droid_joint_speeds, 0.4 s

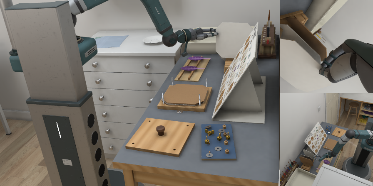R joints 53 62 96 -69 -94, 466 -591 182, 1 -100 4, 100 0 -5, 0, tips 16 43 122, 20 53 124, 5 54 124. Torso joints 723. Base. Camera -1201 -844 711, 83 35 -44, 33 -94 -12

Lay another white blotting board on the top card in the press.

[-0.18, -0.61, 0.82, 0.01, -0.23, 1.00, 0.000, 0.000, 0.000, 0.000, 0.000, 0.000, 0.000, 0.000, 0.000, 0.000, 0.000, 0.000, 0.000]
